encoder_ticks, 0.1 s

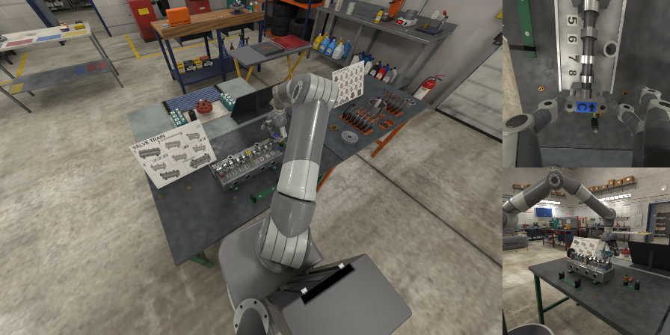R joints 43 53 19 75 -36 64 -44, 628 -350 218, 0 -1 -100, 99 10 0, 70, tips 0 -48 174, 30 95 176, 0 45 176, -30 95 176. Torso joints 900. Base. Head -26 55. Camera 5 125 959, 52 -25 -82, -44 -90 0
2539,2649,2265,2904,1636,2777,1552,70,0,-48,174,30,95,176,0,45,176,-30,95,176,900,0,0,2048,1749,2672

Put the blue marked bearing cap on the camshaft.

2538,2657,2263,2908,1637,2763,1559,55,0,-32,172,30,95,176,0,22,171,-30,95,176,900,0,0,2048,1750,2673
